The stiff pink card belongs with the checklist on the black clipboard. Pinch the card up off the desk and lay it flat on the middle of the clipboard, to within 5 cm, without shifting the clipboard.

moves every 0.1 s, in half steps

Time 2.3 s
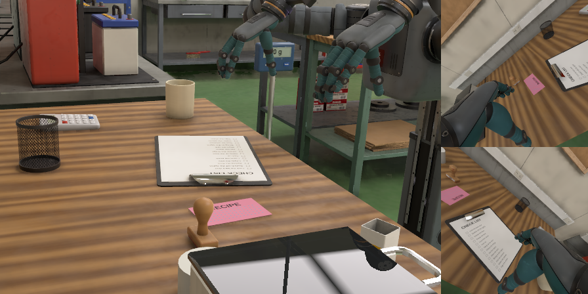C519 R519566568500600500407500462096t515488623i521606624m504606625r487607622l472604602e528542639 L556555480500600500593500538096t515512623i521394624m504394625r487393622l472396602e628550476

R502500504 L502498504
Lm500502500
Li498500500m500519499r500511501l500502501
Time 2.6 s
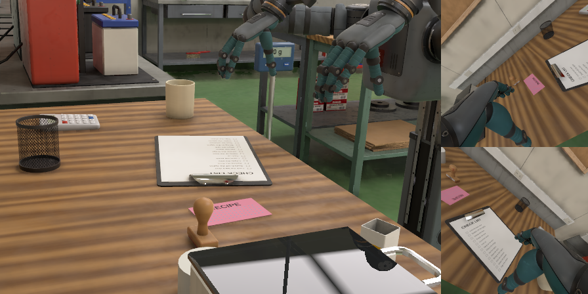C519 R519566568500600500407500462096t515488623i521606624m504606625r487607622l472604602e528542639 L556555480500600500593500538096t515512623i521394624m504394625r487393622l472396602e628550476

Li496500500m500544485r500542494l502524507
Li495500500m502554462r502563467l506554496
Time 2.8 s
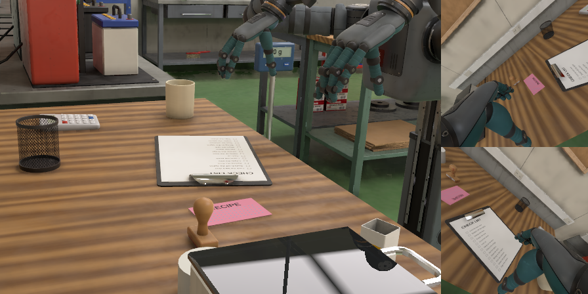C519 R519566568500600500407500462096t515488623i521606624m504606625r487607622l472604602e528542639 L556555480500600500593500538091t515512623i519395624m504418622r487412622l472404606e628550476

Lm502539457r503549448l507560468
Li498500500m502516471r502521458l505536455
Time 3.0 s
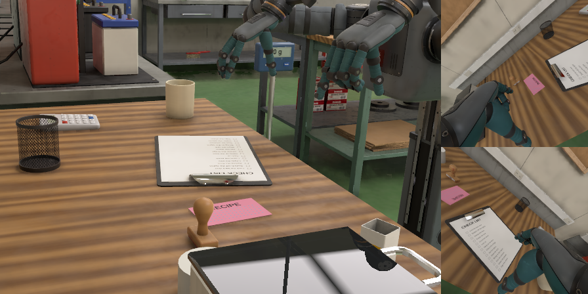C519 R519566568500600500407500462096t515488623i521606624m504606625r487607622l472604602e528542639 L556555480500600500593500538073t515512623i516396624m506453590r489458589l477452596e628550476

Ll501510466
Lm500501494l500499485
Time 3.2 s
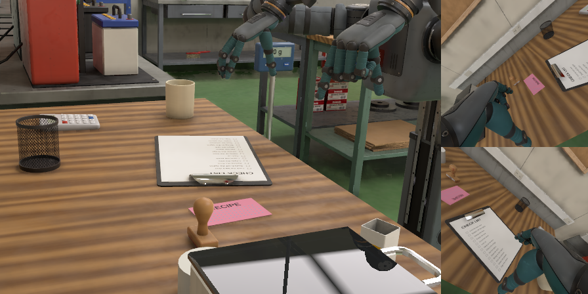C519 R519566568500600500407500462096t515488623i521606624m504606625r487607622l472604602e528542639 L556555480500600500593500538072t515512623i515395624m506456579r490461571l479462566e628550476

Li500501500m500500495r500499495
R500498504 L487504500501490502500t500495501i500504501r500499496l501499497
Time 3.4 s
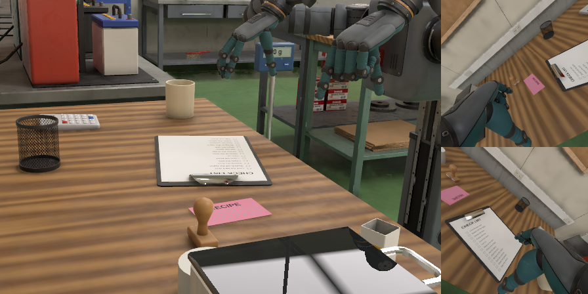C519 R519566568500600500407500462096t515488623i521606624m504606625r487607622l472604602e528542639 L556555480500600500593500538072t515512623i515395624m506457576r490460569l478461561e628550476

R500498509e501494506 L465510498500472504500i500505501
R499498516e506488520 L445518497502458508500t500495501i500505501l500500499
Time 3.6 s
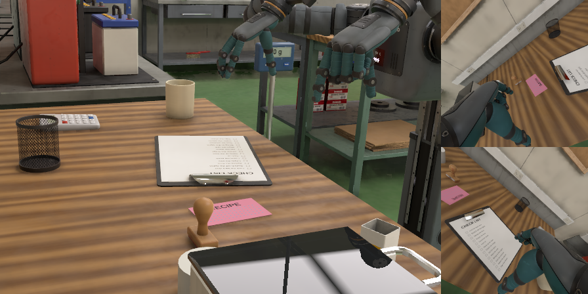C519 R519566568500600500407500462096t515488623i521606624m504606625r487607622l472604602e528541640 L552556479499600501588501547066t515508624i515399625m506456574r490460566l479461560e624550477

R498498523e506488524 L431524497503450510500t500496501i500506501
R498496530e507494530 L423530495503444510500t500498500i500502500
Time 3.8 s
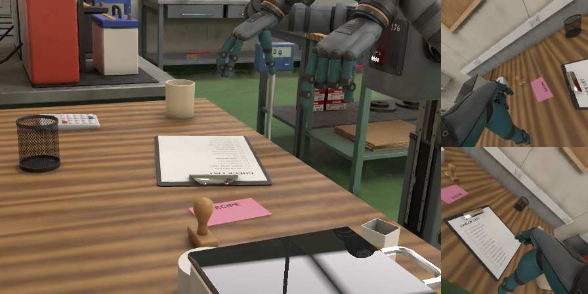C519 R519566571500600500407500462096t515488623i521606624m504606625r487607622l472604602e529540643 L544559479495600502578503563062t515506624i515402625m506456574r490460566l479461560e617552478

R498494535 L420534494501442511500
R498494539 L422540493501444511500
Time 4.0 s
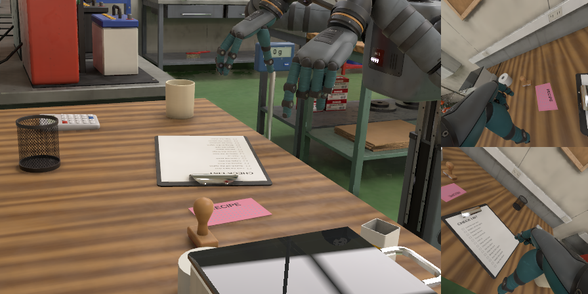C519 R518565574500600500407500462096t515488623i521606624m504606625r487607622l472604602e530539647 L535563477491600501562505579060t515505624i515403625m506456574r490460566l478461560e608554481

R499496541 L425548494501444511500
R497496542 L427554494501442511500
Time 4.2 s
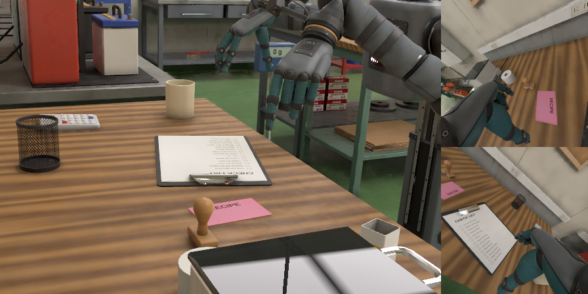C519 R518565579500600500407500462096t515488623i521606624m504606625r487607622l472604602e531540651 L526568476487599500544506590061t515505624i515402625m506456574r490460566l478461560e600556485

R497494542 L432562494501442511500
R496494540 L442570496503444510500
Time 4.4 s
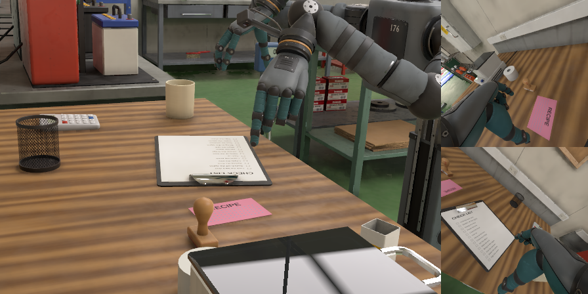C519 R517564583500600500407500462096t515488623i521606624m504606625r487607622l472604602e533540656 L518575475484599497522506597061t515505624i515402625m506456574r490460566l478461560e592558490

R497496538 L452576498503444510500
R499496534 L465578498501442511500
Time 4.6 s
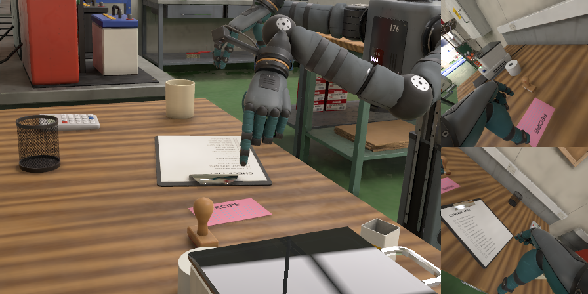C519 R516564587500600500407500462096t515488623i521606624m504606625r487607622l472604602e535540660 L512583475481598495501505600061t515505624i515402625m506456574r490460566l478461560e585560496

R501496529 L477576498501442511500
R499496521 L488568499503448510500
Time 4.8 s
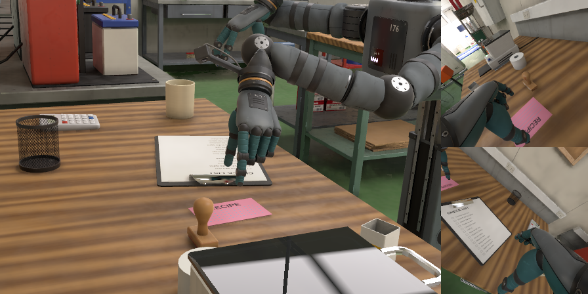C519 R516563591500600500407500462096t515488623i521606624m504606625r487607622l472604602e536540663 L508592475479597491478504597061t515505624i515402625m506456574r490460566l478461560e579562503

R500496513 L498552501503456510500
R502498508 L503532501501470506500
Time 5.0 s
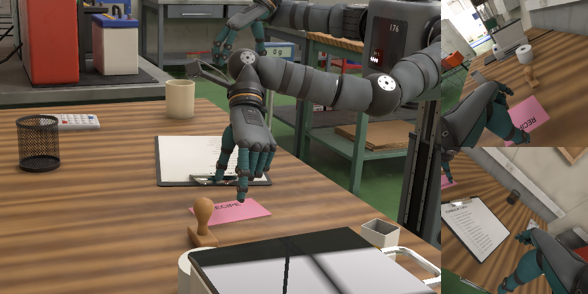C519 R516563593500600500407500462096t515488623i521606624m504606625r487607622l472604602e537540665 L508598475478597488461502592061t515505624i515402625m506456574r490460566l478461560e576562508

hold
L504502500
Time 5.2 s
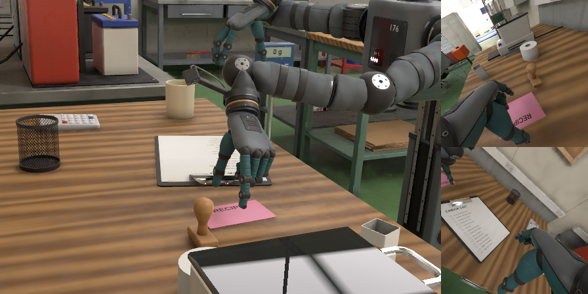C519 R516563593500600500407500462096t515488623i521606624m504606625r487607622l472604602e538540665 L508600475478597487456502590061t515505624i515402625m506456574r490460566l478461560e575562509

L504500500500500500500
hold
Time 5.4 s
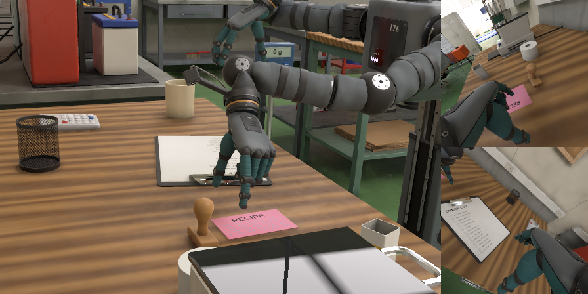C519 R516563593500600500407500462096t515488623i521606624m504606625r487607622l472604602e538540665 L508600475478597487456502590061t515505624i515402625m506456574r490460566l478461560e575562510

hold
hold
